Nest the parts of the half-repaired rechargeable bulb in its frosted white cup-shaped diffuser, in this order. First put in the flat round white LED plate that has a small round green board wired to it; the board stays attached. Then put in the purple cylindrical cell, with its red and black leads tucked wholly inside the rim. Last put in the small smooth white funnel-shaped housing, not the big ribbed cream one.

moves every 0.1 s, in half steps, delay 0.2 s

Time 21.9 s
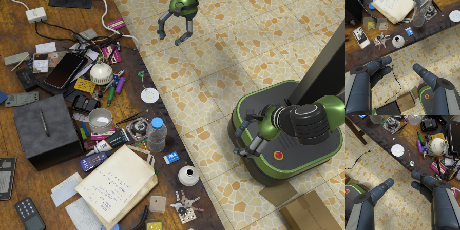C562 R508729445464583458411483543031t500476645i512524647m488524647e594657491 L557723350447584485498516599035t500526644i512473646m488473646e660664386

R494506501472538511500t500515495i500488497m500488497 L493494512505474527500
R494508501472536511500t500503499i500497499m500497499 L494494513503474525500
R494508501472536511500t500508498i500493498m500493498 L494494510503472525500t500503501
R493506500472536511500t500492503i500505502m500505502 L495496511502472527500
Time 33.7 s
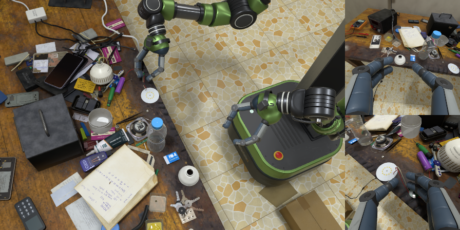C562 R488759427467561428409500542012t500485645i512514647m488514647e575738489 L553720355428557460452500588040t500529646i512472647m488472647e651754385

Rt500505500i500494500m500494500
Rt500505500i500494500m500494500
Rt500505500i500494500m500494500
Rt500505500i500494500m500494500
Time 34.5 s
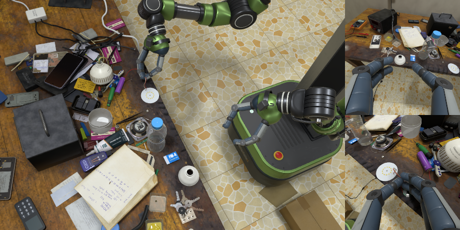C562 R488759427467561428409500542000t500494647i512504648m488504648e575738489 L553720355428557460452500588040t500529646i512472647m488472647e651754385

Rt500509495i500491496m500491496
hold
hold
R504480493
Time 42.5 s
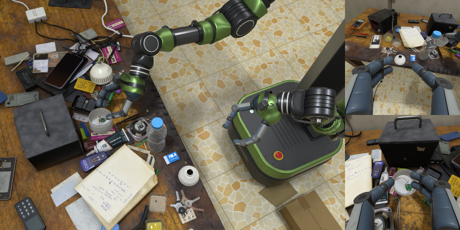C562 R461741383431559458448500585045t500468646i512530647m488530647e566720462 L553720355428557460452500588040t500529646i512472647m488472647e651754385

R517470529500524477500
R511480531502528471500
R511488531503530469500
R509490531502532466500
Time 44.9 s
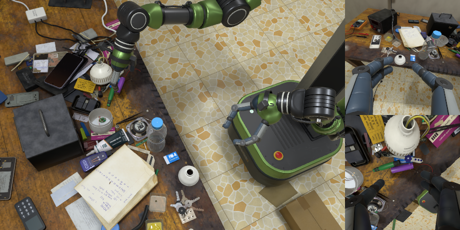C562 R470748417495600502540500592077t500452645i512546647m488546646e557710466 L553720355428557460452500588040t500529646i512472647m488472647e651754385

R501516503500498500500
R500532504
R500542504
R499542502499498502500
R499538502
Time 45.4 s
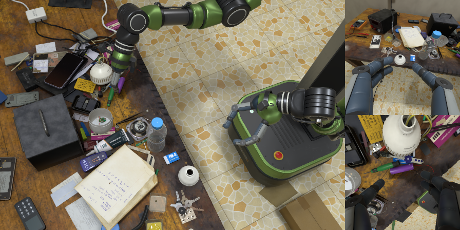C562 R469752417496600502539500592077t500452645i512546647m488546646e557711466 L553720355428557460452500588040t500529646i512472647m488472647e651754385

R499534502
R501530503
R501528503
R502520501
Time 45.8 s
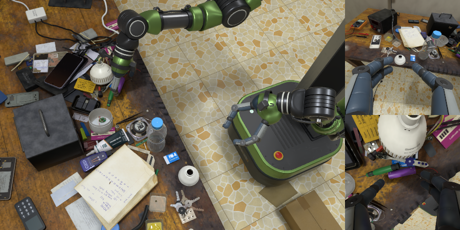C562 R469759417495600502538500592077t500452645i512546647m488546646e558712466 L553720355428557460452500588040t500529646i512472647m488472647e651754385

hold
hold
Rt500504500i500496500m500496500
Rt500512500i500488500m500488500
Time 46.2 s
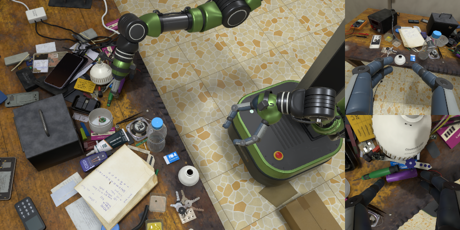C562 R469761417495600502538500592077t500452645i512546647m488546646e558712466 L553720355428557460452500588040t500529646i512472647m488472647e651754385

Rt500512500i500488500m500488500
Rt500502500i500498500m500498500
Rt500504500i500497500m500498500
Rt500507498i500494499m500497499
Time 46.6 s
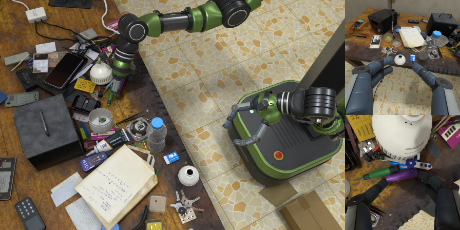C562 R469761417495600502538500592060t500461646i512539647m488536646e558712466 L553720355428557460452500588040t500529646i512472647m488472647e651754385

Ri500493499m500495499
Rt500509499i500490499m500494500
Ri500488499m500495500
hold
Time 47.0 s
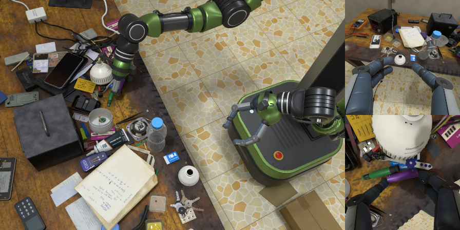C562 R469761417495600502538500592057t500463645i512540647m488533646e558712466 L553720355428557460452500588040t500529646i512472647m488472647e651754385

Rt500508499
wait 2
R509494496
R520490491500502500500
R531488489500512500500
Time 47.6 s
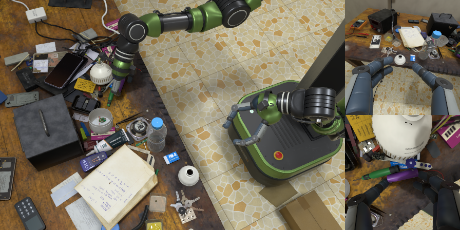C562 R469761417495600502538500592055t500463645i512540647m488530646e558712466 L553720355428557460452500588040t500529646i512472647m488472647e651754385

R540488489500522500500
R546490491500534500500
R549492493500540500500
R551494494500544500500
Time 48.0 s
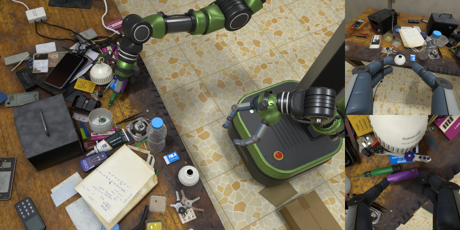C562 R473760416495600502545500589054t500463645i512540647m488530646e563718466 L553720355428557460452500588040t500529646i512472647m488472647e651754385

R551496494500544500500
R543504496500536500500
R530512497500524500500t500506499i500490499
R517512499500514500500t500502500i500497500
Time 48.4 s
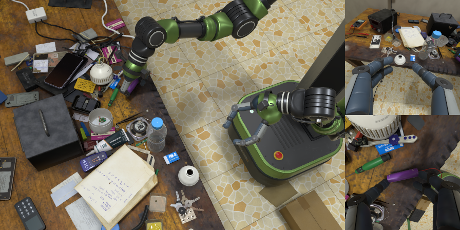C562 R481759415496600503565501576054t500463645i512540647m488530646e570726465 L553720355428557460452500588040t500529646i512472647m488472647e651754385

Rt500499500i500501500m500501500
Rt500498500i500502500m500502500
Rt500496500i500503500m500504500
Rt500496500i500504500m500505500
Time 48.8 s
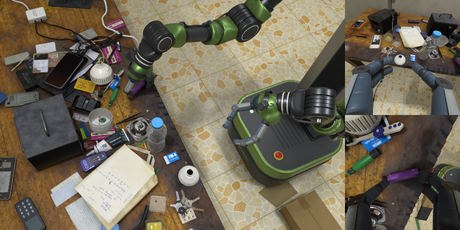C562 R484761414496600503571501571057t500462645i512542647m488530646e572728465 L553720355428557460452500588040t500529646i512472647m488472647e651754385

Rt500492500i500507500m500513500
Ri500504500m500512501
Ri500500499
hold
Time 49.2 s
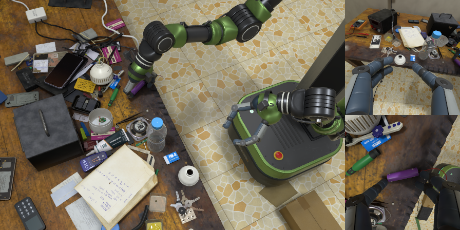C562 R484761414496600503571501571072t500455645i512547647m488541646e572728465 L553720355428557460452500588040t500529646i512472647m488472647e651754385

Ri500498500m500502500
hold
hold
R502476501
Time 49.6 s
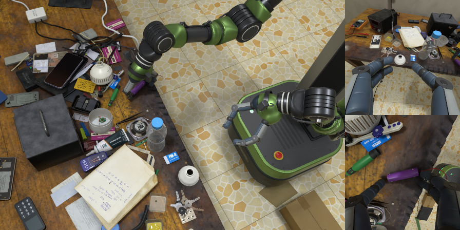C562 R484761414496600503571500571075t500453645i512546646m488545647e572728465 L553720355428557460452500588040t500529646i512472647m488472647e651754385

R502456501500498500500t500505500i500496500m500496500
R502450501500486500500t500513500i500488500m500488500
R502458501501474503500i500488500
R501472503500462504500t500512500i500488500m500488500
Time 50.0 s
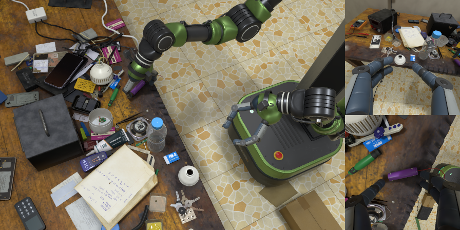C562 R484756414496600503569501572066t500458645i512542647m488541647e571727465 L553720355428557460452500588040t500529646i512472647m488472647e651754385

R499482502500456504500t500511500i500488500m500488500
R499488502500454504500t500503500i500498500m500497500
R499492502500452504500t500502500i500497500m500497500
R501496503500452504500t500501500i500498500m500498500
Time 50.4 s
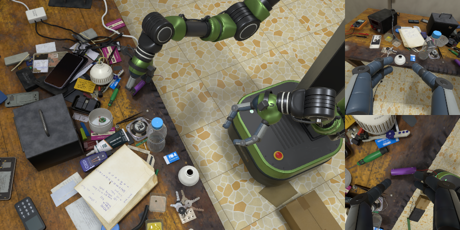C562 R483753415493600502552502585040t500471645i512528647m488528647e569726466 L553720355428557460452500588040t500529646i512472647m488472647e651754385

R499496502499452506500t500506499i500495499m500495499
R499496502499452506500t500501500i500499500m500499500
R500496500500452504500t500504499i500497499m500496499
R502498501500452504500t500500501i500498500m500499500
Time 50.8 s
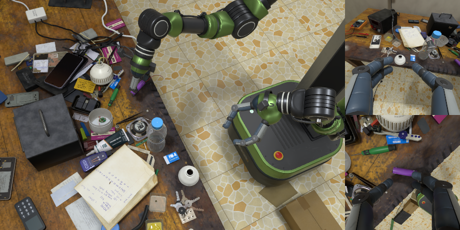C562 R483752415490599500527503596035t500474645i512526646m488526646e568725467 L553720355428557460452500588040t500529646i512472647m488472647e651754385

R502498501500452504500t500502500m500498500
R499498502498452503500t500505499i500496499m500496499
R499498502498452503500t500500501i500500501m500500501
R499498502500452504500t500499500i500501500m500501500
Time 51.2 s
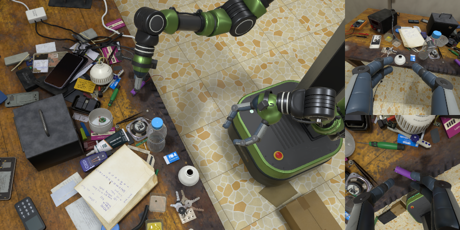C562 R483752415488599497504503600032t500475645i512524646m488524646e565723468 L553720355428557460452500588040t500529646i512472647m488472647e651754385

R499498502500452504500t500497501
R499498502500452504500m500501500
R499496502500452504500
R499498502500452504500
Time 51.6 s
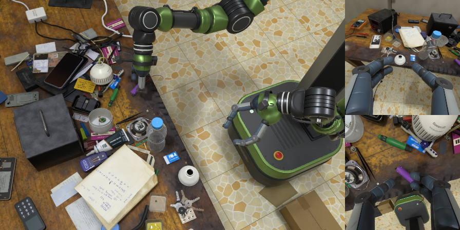C562 R482752415486599493478503597032t500475645i512524646m488524646e562719468 L553720355428557460452500588040t500529646i512472647m488472647e651754385

R499498502499452506500
R499498502499452506500
R499498502500452504500
R499496502500452504500
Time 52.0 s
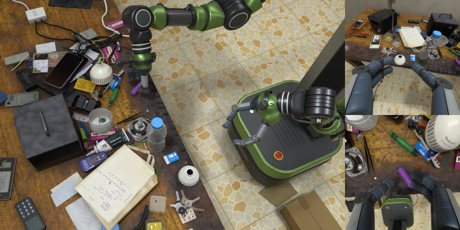C562 R482752415486598489450502586033t500474646i512525646m488525646e559715468 L553720355428557460452500588040t500529646i512472647m488472647e651754385

R499498502500452504500
R499498502500452504500
R501498503500454504500
R502498501499466502500
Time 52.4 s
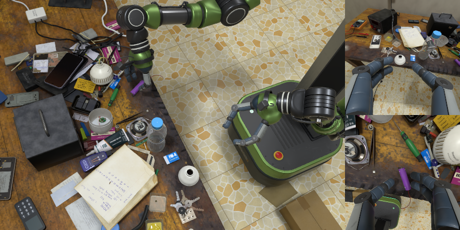C562 R481752415487598485428501570033t500474646i512525646m488525646e556709467 L553720355428557460452500588040t500529646i512472647m488472647e651754385

hold
hold
hold
hold
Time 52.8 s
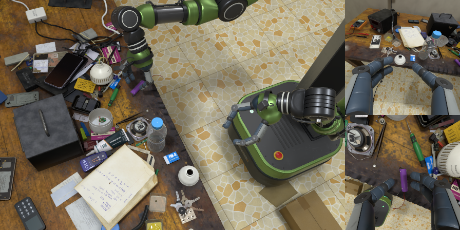C562 R481752415488598483419501559033t500474646i512525646m488525646e554704467 L553720355428557460452500588040t500529646i512472647m488472647e651754385

hold
R503510502
R503522502
R503532502
R503532502
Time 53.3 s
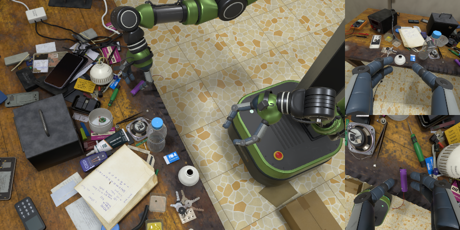C562 R481753415488598483419501558033t500474646i512525646m488525646e554704467 L553720355428557460452500588040t500529646i512472647m488472647e651754385

R502530501
R501526498
R499524497
R501520498
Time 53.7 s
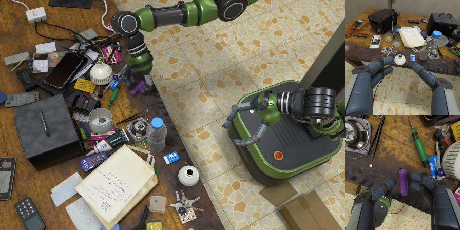C562 R481758415488598483419501558033t500474646i512525646m488525646e554704467 L553720355428557460452500588040t500529646i512472647m488472647e651754385

R501514498
hold
hold
Rt500505500i500497500m500496500
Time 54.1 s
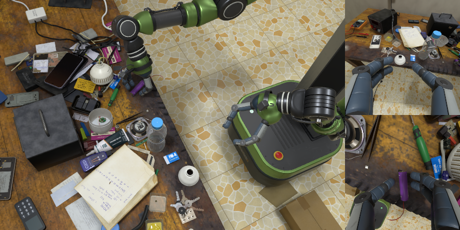C562 R480762414488598483419501559033t500474646i512525646m488524646e553703466 L553720355428557460452500588040t500529646i512472647m488472647e651754385

Rt500512500i500489500m500489500
Rt500512500
Rt500506500i500489500m500489500
Rt500505500i500495500m500495500
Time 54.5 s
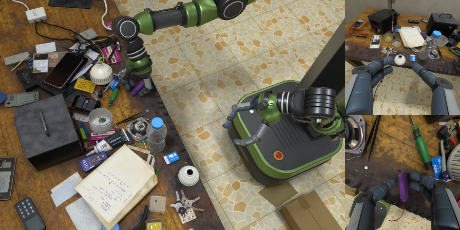C562 R480762414488598483419500559021t500481646i512519646m488519646e553703466 L553720355428557460452500588040t500529646i512472647m488472647e651754385

Rt500505498i500499499m500498499
R504502500500500500500t500511495i500496497m500495497
Rt500516493i500491496m500490496
Rt500515493i500489496m500489496
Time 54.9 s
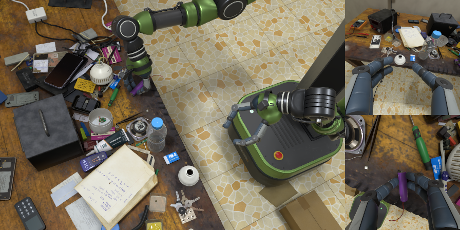C562 R480762414488598483419500558014t500485646i512516646m488516646e553703466 L553720355428557460452500588040t500529646i512472647m488472647e651754385

Rm500488496
Rt500513494
hold
hold
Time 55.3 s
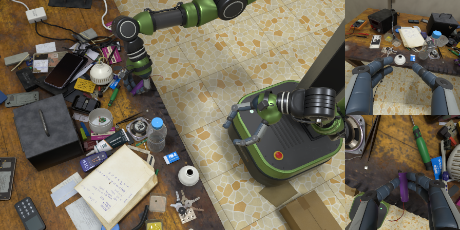C562 R480762414488598483419500558012t500487645i512516646m488516646e553703466 L553720355428557460452500588040t500529646i512472647m488472647e651754385

R503482502498502503500
R503462502495506508500
R501444498492510514500
R499436497489514517500
R494428491484518521500
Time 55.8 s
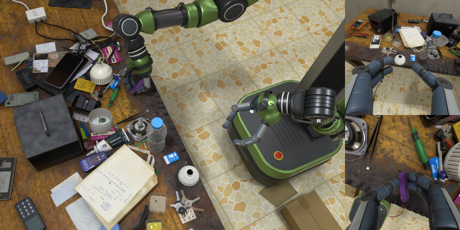C562 R480757414484597481420499561012t500487645i512516646m488516646e555708467 L553720355428557460452500588040t500529646i512472647m488472647e651754385

R490426486481522526500
R486422482478524531500
R484422480477526533500
R482424479477526533500
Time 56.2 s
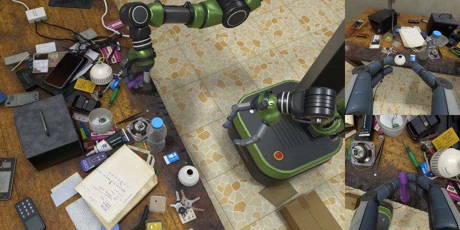C562 R478746412469592475428494569012t500487645i512516646m488516646e560717469 L553720355428557460452500588040t500529646i512472647m488472647e651754385

R481426478477526533500
R477432473477526533500
R472436469477528533500
R464442463477528533500
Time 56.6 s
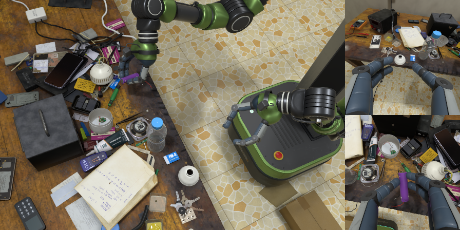C562 R473733407447579470442492581012t500487645i512516646m488516646e565722469 L553720355428557460452500588040t500529646i512472647m488472647e651754385

R457446456479526534500
R449456447479526534500
R441464440479526534500
R434472433479526534500
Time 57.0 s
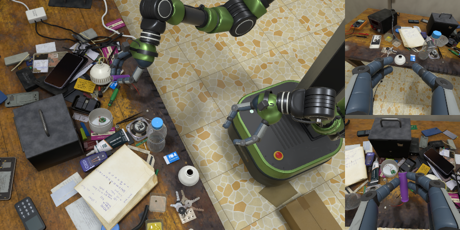C562 R465725400430565471456493590012t500487645i512516646m488516646e567724467 L553720355428557460452500588040t500529646i512472647m488472647e651754385

R430478430480526532500
R429482429480524532500
R431484433481522531500
R453490451485516524500
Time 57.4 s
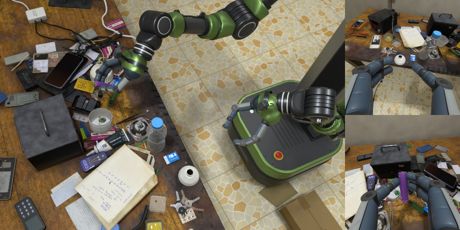C562 R455721390418551474468497595012t500487645i512516646m488516646e567721461 L553720355428557460452500588040t500529646i512472647m488472647e651754385

R474494474492510514500
hold
Rt500512495i500488495m500487495
hold
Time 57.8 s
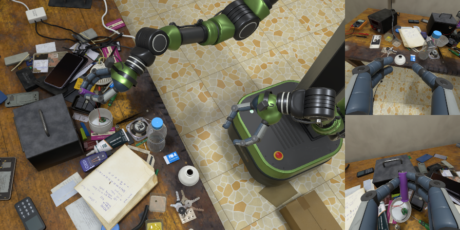C562 R449720384412541478475500597012t500487645i512516646m488516646e566717457 L553720355428557460452500588040t500529646i512472647m488472647e651754385

hold
R503510511
R503522518
R501532524
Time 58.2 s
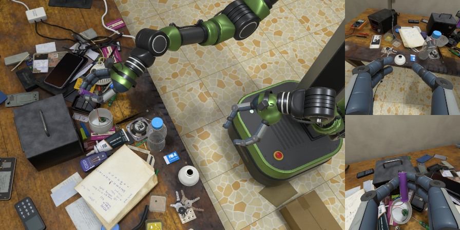C562 R448720384411541478476500597012t500487645i512515646m488516646e566717458 L553720355428557460452500588040t500529646i512472647m488472647e651754385

R502536523
R501538513
R503542502
R507544497494498499500
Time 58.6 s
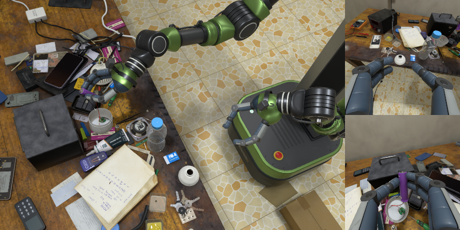C562 R448726387411541478476500597012t500487645i512515646m488516646e567720460 L553720355428557460452500588040t500529646i512472647m488472647e651754385

R509542494488496497500
R511540497479494496500
R514538500471492494500
R515538502466490490500
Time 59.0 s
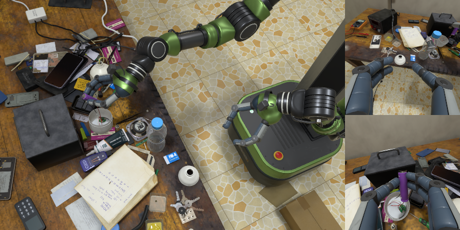C562 R449734386413540473473508596012t500487645i512515646m488516646e568722461 L553720355428557460452500588040t500529646i512472647m488472647e651754385

R515536502466490490500
R510534499478496491500
R507534497492502490500
R504532493504508490500
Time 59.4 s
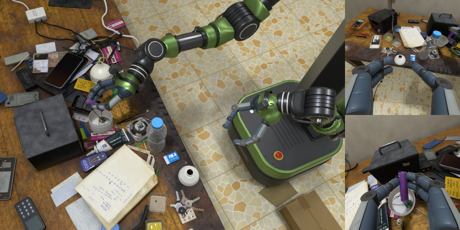C562 R451740386416540463470523593012t500487645i512515646m488516646e569725464 L553720355428557460452500588040t500529646i512472647m488472647e651754385

R504528490511512490500
R505528489515512491500
R507522485516512489500
R508520484516512489500
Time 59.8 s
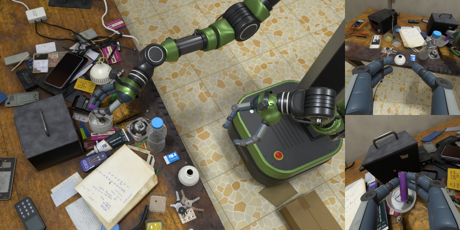C562 R452746384417547470477520595012t500487645i512515646m488516646e569724462 L553720355428557460452500588040t500529646i512472647m488472647e651754385

R511516483516512486500
R510514485516508482500
R510516488516506479500
R507514493511504483500
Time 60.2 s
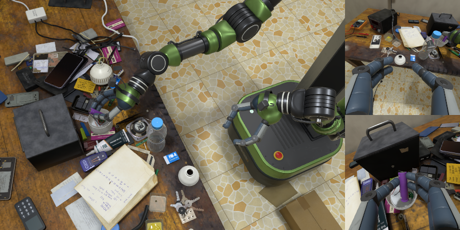C562 R452748382419555479484513598012t500486645i512515646m488516646e568720458 L553720355428557460452500588040t500529646i512472647m488472647e651754385

hold
hold
R504498500501500498500i500492497
hold
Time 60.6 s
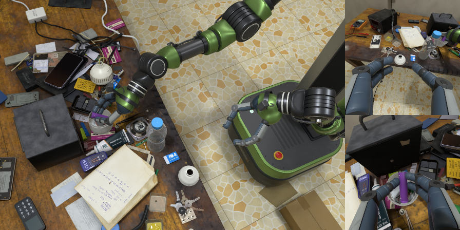C562 R453750381422560482486510598011t500486645i512514645m488516646e567716455 L553720355428557460452500588040t500529646i512472647m488472647e651754385

hold
R502496501
hold
hold
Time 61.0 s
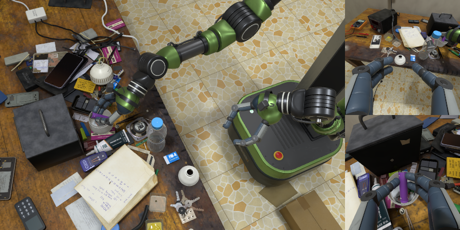C562 R453750381422561483486510598011t500486645i512514645m488516646e567716455 L553720355428557460452500588040t500529646i512472647m488472647e651754385

R503496499t500510496i500494498m500491497
R504496498t500503499i500498499m500497499
Rt500499500i500501500m500501500
Rt500498500i500502500m500502500
Rt500497500i500503500m500503500
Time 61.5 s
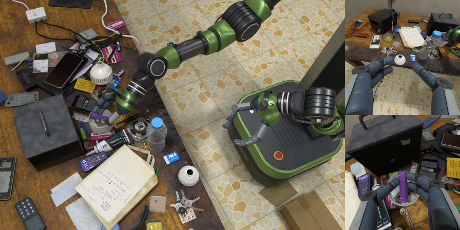C562 R453750380422561483486510598013t500485645i512514645m488517646e567716455 L553720355428557460452500588040t500529646i512472647m488472647e651754385

hold
R502490504t500496500m500501500
R502482504i500501501
R501478506i500502501
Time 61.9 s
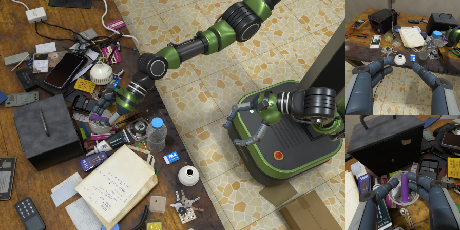C562 R453750380422561482486510598018t500483645i512517645m488519646e567716455 L553720355428557460452500588040t500529646i512472647m488472647e651754385

R501476506
R501480506t500499500
R502488504
hold
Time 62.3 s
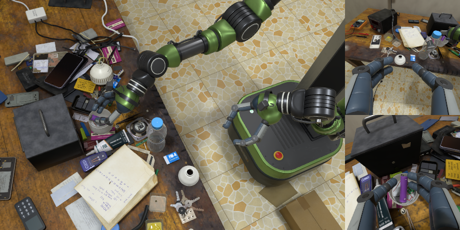C562 R453747381422561482486510598022t500480645i512519646m488519646e567716455 L553720355428557460452500588040t500529646i512472647m488472647e651754385

hold
hold
R502498501507510504500t500504500i500496500m500496500
R500500500515520507500
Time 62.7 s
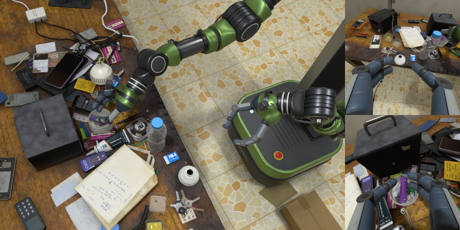C562 R453746381423561483486510598022t500479645i512519646m488519646e567716455 L553720355428557460452500588040t500529646i512472647m488472647e651754385

R499502494520528510500t500504500
R497502493523534512500t500504500i500496500m500496500
R497504493524536515500t500504500m500496500
R499502494525536516500t500504500i500496500
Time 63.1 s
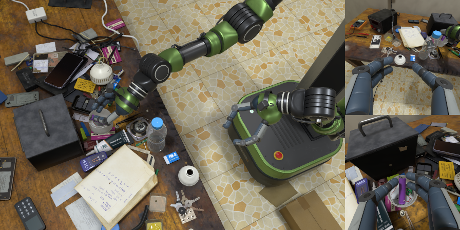C562 R452747381418558502501499600013t500485645i512514646m488515646e568713451 L553720355428557460452500588040t500529646i512472647m488472647e651754385

Rt500502499i500499500m500499500
R505496496509514508500t500506498i500496499m500496499
R504502500t500501500i500499500m500499500
R504510500t500506498i500496498m500496498
